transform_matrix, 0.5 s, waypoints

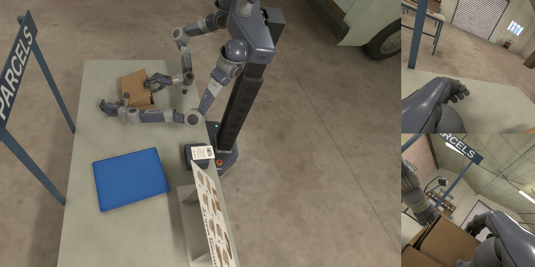R 469 88 121, 77 22 -60, 58 16 80, 45, tips 15 17 124, 24 77 125, 6 77 126, -10 40 66, -21 39 59. L 664 160 69, 17 -87 -47, -98 -19 -1, 80, tips 15 1 124, 21 -94 125, 4 -94 125, -13 -95 122, -27 -95 107. Base. Camera 344 1101 1117, -13 -58 -80, -99 2 15
right matrix: -0.269 0.578 0.771 0.469 0.963 0.160 0.216 0.088 0.001 0.800 -0.600 0.121; gripper: 0.045; thumb: 0.015 0.017 0.124; index: 0.024 0.077 0.125; middle: 0.006 0.077 0.126; ring: -0.010 0.040 0.066; little: -0.021 0.039 0.059
left matrix: 0.084 -0.982 0.171 0.664 -0.461 -0.190 -0.867 0.160 0.883 -0.006 -0.469 0.069; gripper: 0.080; thumb: 0.015 0.001 0.124; index: 0.021 -0.094 0.125; middle: 0.004 -0.094 0.125; ring: -0.013 -0.095 0.122; little: -0.027 -0.095 0.107
base: 0.000 0.000 0.000

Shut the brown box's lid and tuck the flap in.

right matrix: -0.264 0.816 0.515 0.454 0.965 0.223 0.140 0.083 -0.001 0.534 -0.846 0.103; gripper: 0.044; index: 0.024 0.075 0.125; middle: 0.006 0.077 0.125
left matrix: 0.091 -0.982 0.168 0.664 -0.465 -0.191 -0.864 0.159 0.881 0.001 -0.474 0.069; gripper: 0.084; thumb: 0.018 0.004 0.123; index: 0.021 -0.095 0.125; middle: 0.004 -0.095 0.125; little: -0.027 -0.096 0.107
base: 0.000 -0.001 0.000
